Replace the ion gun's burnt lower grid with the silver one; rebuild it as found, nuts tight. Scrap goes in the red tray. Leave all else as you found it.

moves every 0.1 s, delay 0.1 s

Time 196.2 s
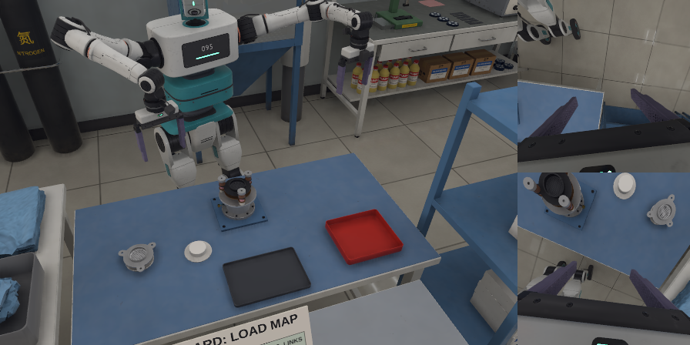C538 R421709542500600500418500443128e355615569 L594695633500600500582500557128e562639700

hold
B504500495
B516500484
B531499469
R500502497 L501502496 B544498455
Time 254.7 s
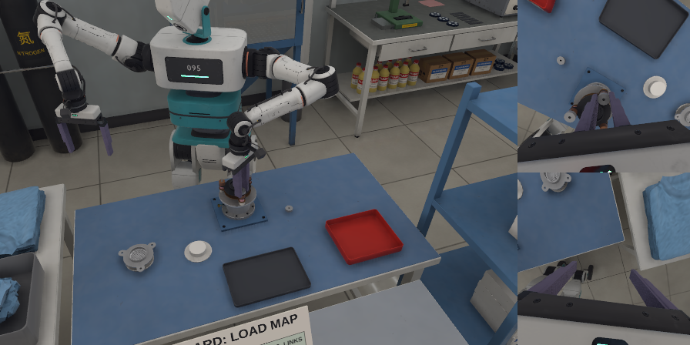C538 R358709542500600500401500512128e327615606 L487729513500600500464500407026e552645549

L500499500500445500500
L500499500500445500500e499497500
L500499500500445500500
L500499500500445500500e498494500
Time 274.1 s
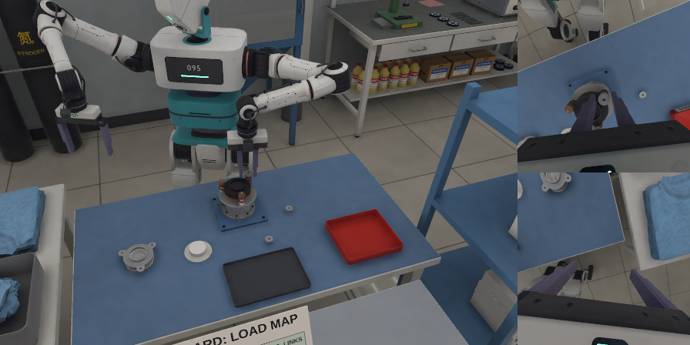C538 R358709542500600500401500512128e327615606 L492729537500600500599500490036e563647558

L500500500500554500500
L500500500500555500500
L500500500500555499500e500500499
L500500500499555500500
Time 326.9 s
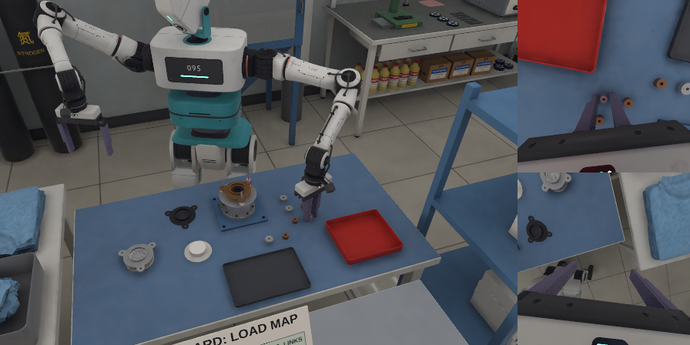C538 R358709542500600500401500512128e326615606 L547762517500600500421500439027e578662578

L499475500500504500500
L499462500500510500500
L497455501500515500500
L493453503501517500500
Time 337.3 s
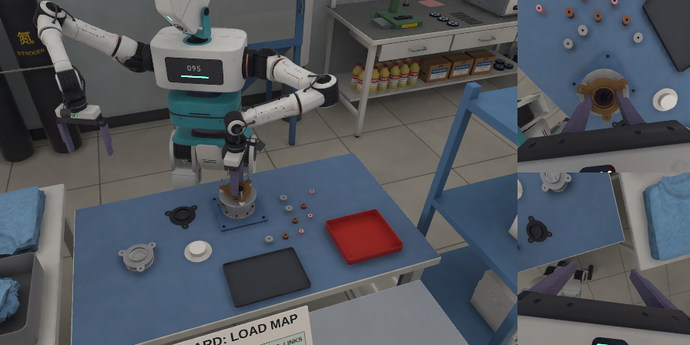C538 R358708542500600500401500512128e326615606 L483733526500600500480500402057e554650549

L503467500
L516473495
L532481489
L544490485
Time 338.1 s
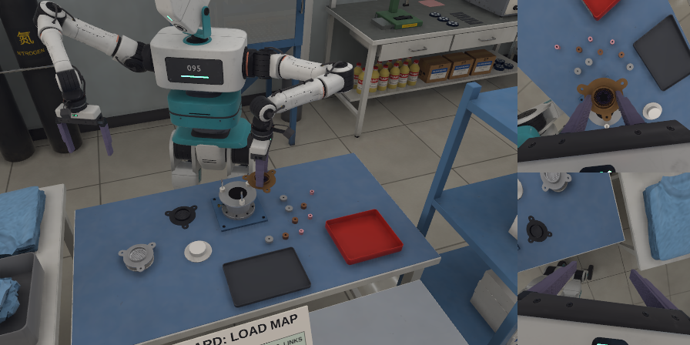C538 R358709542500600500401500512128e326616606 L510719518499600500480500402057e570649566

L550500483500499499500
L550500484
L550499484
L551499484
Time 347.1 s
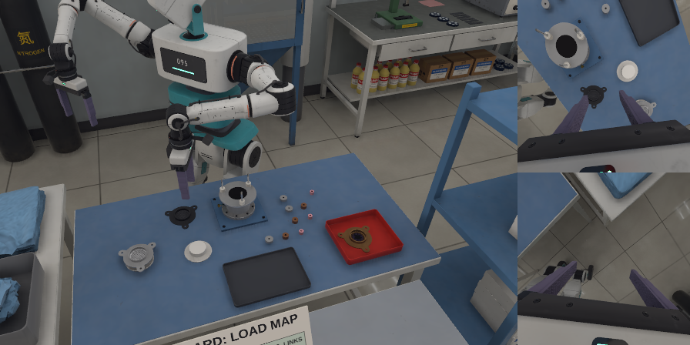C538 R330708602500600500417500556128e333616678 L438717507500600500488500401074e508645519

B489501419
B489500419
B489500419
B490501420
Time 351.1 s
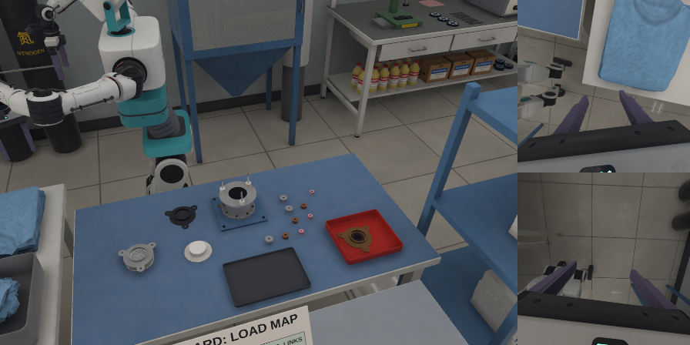C538 R277708691500600500476500597128e324616741 L292717548500600500424500435074e358646508

B500500555
B500500562
B500500567
R500500499 B500500572
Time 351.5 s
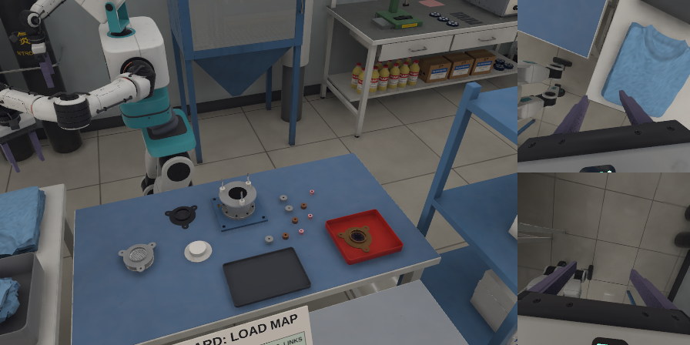C538 R269709669500600500460500591128e305616726 L310717531500600500437500422074e383646503

L501500500500499500500 B500500575
B500500578
L500500499500500500500 B500500579
B500500579
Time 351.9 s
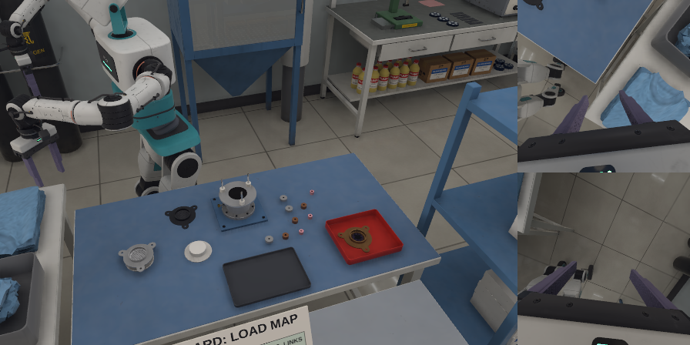C538 R265709639500600500439500579128e286615703 L337717515500600500458500409074e415646505

B500500579
B500500577
B500500574
B500500570
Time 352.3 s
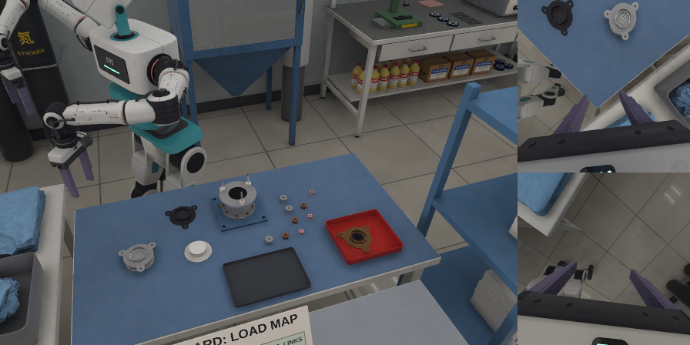C538 R268709609500600500422500563128e273615676 L368717505500600500480500402074e446646515

B500500566
B500500560
B500500553
B500500546
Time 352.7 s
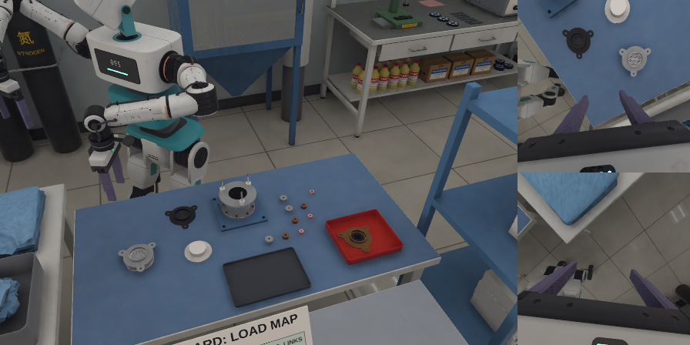C538 R276709585500600500411500546128e268615653 L394717503500600500500500400074e468646527

R499500501 L499500501 B500500538
B500500530
L499500500 B500500521
B500500512
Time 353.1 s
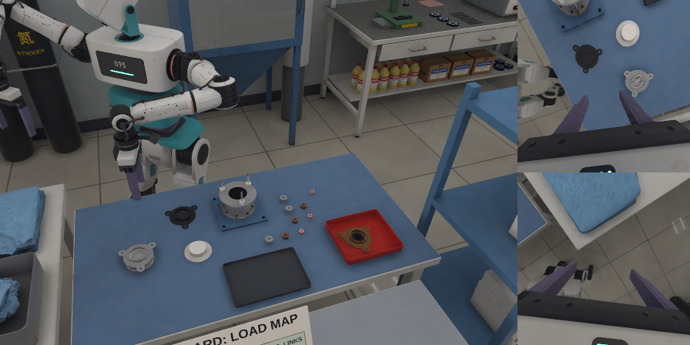C538 R282708573500600500407500536128e267616641 L408717504500600500511500401074e478646535

R499500501 L499500500
hold
hold
hold
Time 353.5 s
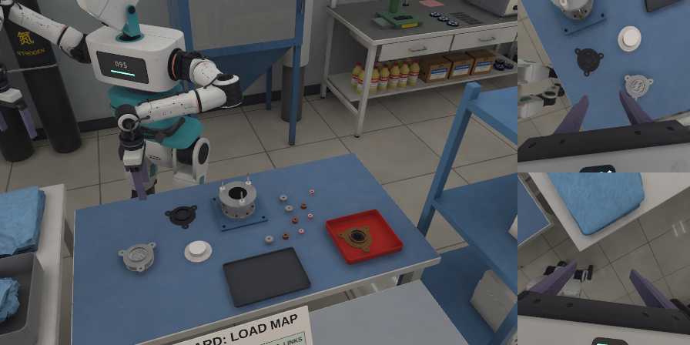C538 R282708572500600500406500535128e267616641 L410717504500600500512500401074e478646535

hold
L499494490500502500500
L497488478500504500500
L495491465500505500500
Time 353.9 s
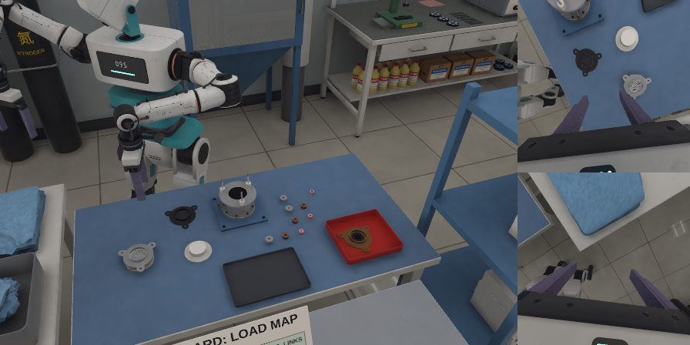C538 R282708572500600500406500535128e267616641 L409715499500600500509500400074e476645534

L495498456500506500500
L494507453500507500500
L495516454499507500500e469509489
L496528462499507500500e472513491
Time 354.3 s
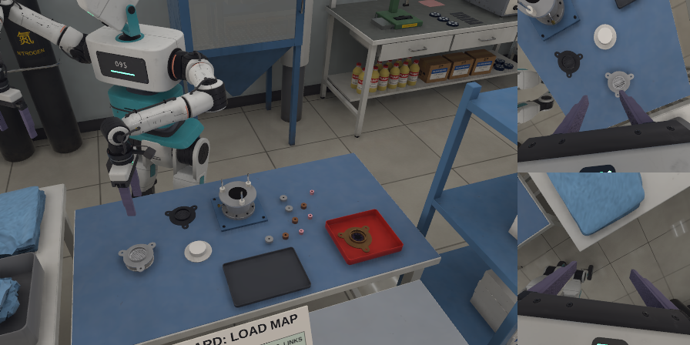C538 R282708571500600500406500535128e267616641 L407717480500600501500501400074e463648529

L497539471499507500500e478519494
L498546480499507500500e482522495
L498549487499507500500
L499549493499507500500
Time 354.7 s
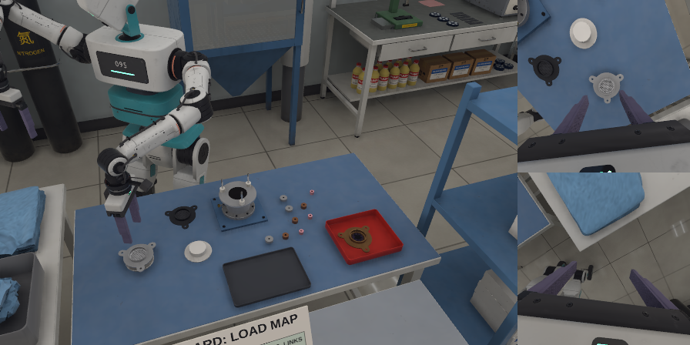C538 R282708571500600500406500535128e267615641 L406736470500600501489501401074e454657526

L500545497499506500500
L500531499
L500517500
L500507500
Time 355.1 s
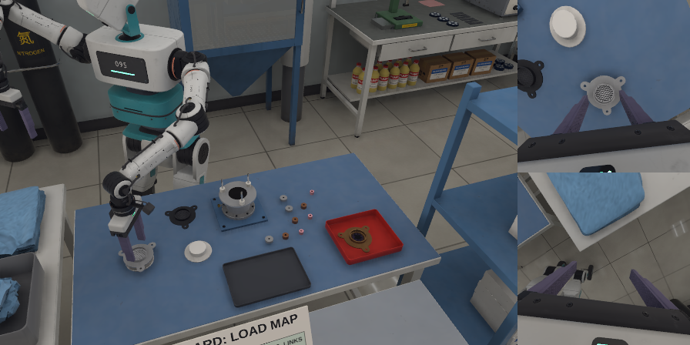C538 R282708571500600500406500535128e267616641 L406750470500600501483501401074e451665526

L500503500
hold
hold
hold
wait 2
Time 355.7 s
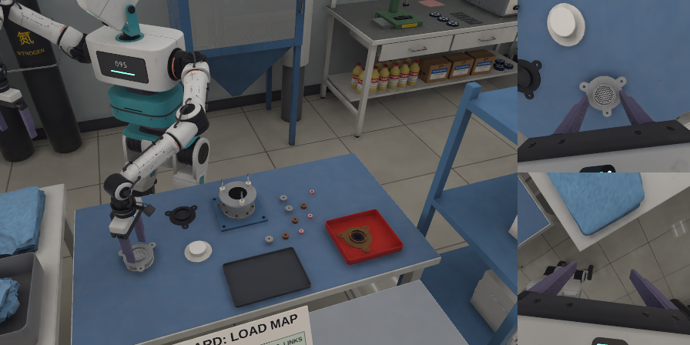C538 R282708572500600500406500535128e267616641 L406751470500600500484500401074e451665526

L499500500
hold
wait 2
L501504499
L501508499
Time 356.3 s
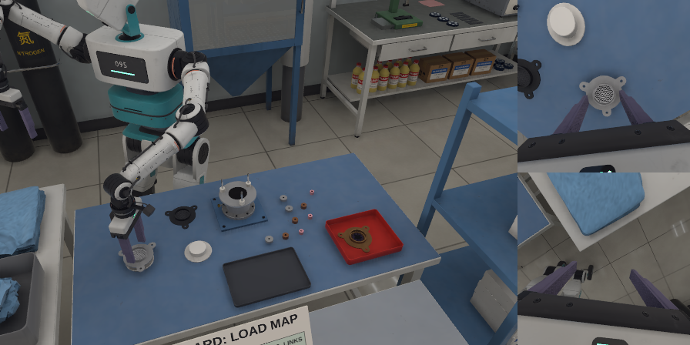C538 R282708572500600500406500535128e267616641 L406751470500600500484500401074e451666526

L501510499
L500509499
L500506500
L500503500499501500500
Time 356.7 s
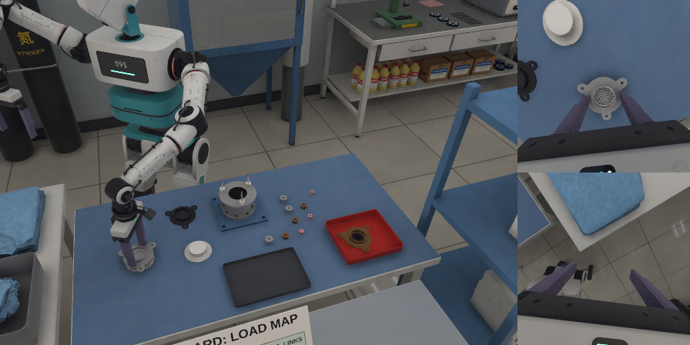C538 R282708572500600500406500535128e267616641 L406755469500600501484501401074e450668527

hold
L501500500500500500500
hold
hold
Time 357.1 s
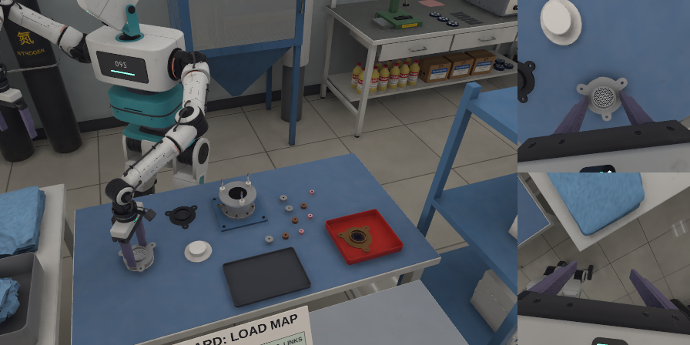C538 R282708572500600500406500535128e267616641 L406756469500600500483500401074e450668527

L500500500500500500460
L500500500500500500460
L500500500500500500460
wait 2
L500500500500500500460
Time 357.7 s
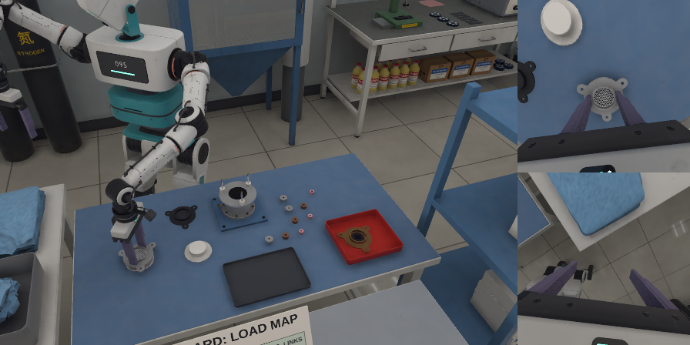C538 R282708572500600500406500535128e267616641 L406756469500600500483500401057e450668527

L500499500500500500490
L500492500500500500490
L500482500500500500490e505487500
L500465500e508478500
L502451502e512474500
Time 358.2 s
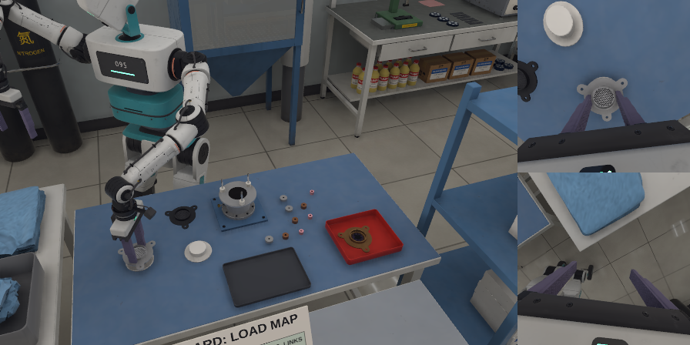C538 R282709571500600500406500535128e267616641 L406750469500600500483500401057e452663526

L506444504e515471502
L510446508
L519453515501501500500
L528462521
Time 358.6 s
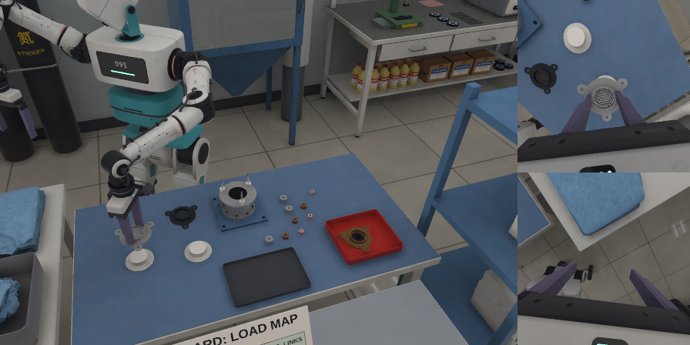C538 R282709571500600500406500535128e267616641 L410727472500600499483500402057e462651528

L537477527
L542492532
L544499534501501500500e550500525
L545500533e547500529
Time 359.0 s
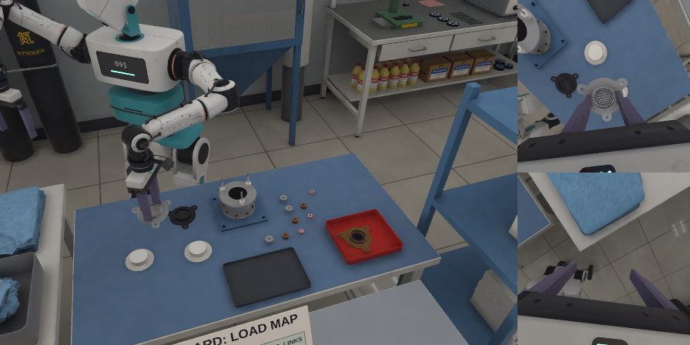C538 R282708571500600500406500535128e267616641 L426719484500600499482499402057e484649538

L545500534
L545501534501501500500
L545500533
L545500533
